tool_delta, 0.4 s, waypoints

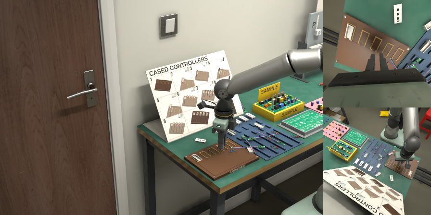R 209 809 1289, 0 100 0, 42 0 91, 13. Camera 857, -1 45 89, 100 2 0

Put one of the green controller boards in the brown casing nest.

R436565499499499445500
